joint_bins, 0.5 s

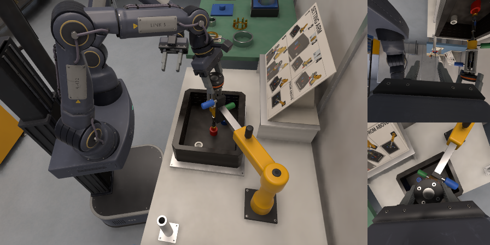R joints -55 37 -46 81 -9 66 56, 527 -110 320, 24 -19 -95, -62 -79 0, 64. L joints 5 26 6 105 42 74 56, 382 42 292, -27 -87 -41, 95 -30 0, 46. Torso joints 481. Base. Camera 400 -692 884, 0 61 -79, 99 -12 -9

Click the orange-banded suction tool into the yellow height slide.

129 129 128 129 128 126 128 125 128 128 128 128 128 128 128 108 128 128 128 128
